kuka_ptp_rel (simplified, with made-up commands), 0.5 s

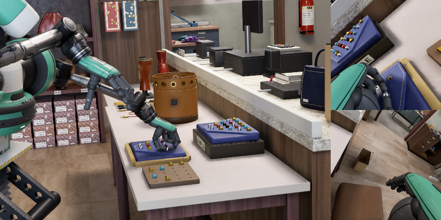R joints 119 58 -85 134 -102 90 -104, 409 -126 328, 0 0 -100, 100 0 0, 96, tips 15 -12 123, 21 106 124, 4 106 125, -13 107 122, -28 104 102. L joints -28 79 13 105 47 -41 48, 454 486 30, 0 -1 -100, -95 -32 0, 3, tips 18 -34 106, 19 -58 108, 6 -45 63, -10 -43 56, -22 -42 51. Torso joints 239. Camera 790 -1491 590, -16 97 -20, 99 16 -6

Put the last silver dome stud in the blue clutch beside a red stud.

R: PTP_REL {A1 -0.02, A2 -0.02, A3 -0.02, A4 -0.05, A5 -0.02, A6 -0.02, A7 -0.02}
L: PTP_REL {A1 0.04, A2 0.08, A3 0.01, A4 -0.07, A5 0.16, A6 0.00, A7 -0.09}
L: GRIP(4.8)
L: SET_thumb({thumb_x -0.2, thumb_y 7.2, thumb_z 2.4})
L: SET_index({index_x -0.9, index_y -7.4, index_z 3.5})
